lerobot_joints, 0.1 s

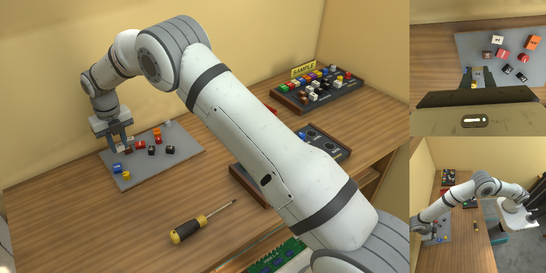R joints -11 57 67 0 55 10, 731 137 921, 0 0 -100, 1 -100 0, 25. Torso joints 567. Base. Camera 3 267 1541, 65 -38 -66, -55 -83 -6
{"j1.pos": -11.4, "j2.pos": 57.3, "j3.pos": 67.1, "j4.pos": 0.3, "j5.pos": 55.4, "j6.pos": 10.5, "grip.pos": 23, "t1.pos": 567.0, "forward.pos": 0.0, "left.pos": 0.0, "turn_left.pos": 0.0}

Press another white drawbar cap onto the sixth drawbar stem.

{"j1.pos": -8.0, "j2.pos": 50.4, "j3.pos": 79.9, "j4.pos": 0.2, "j5.pos": 49.4, "j6.pos": 18.1, "grip.pos": 0, "t1.pos": 566.9, "forward.pos": 0.1, "left.pos": -0.1, "turn_left.pos": 0.0}
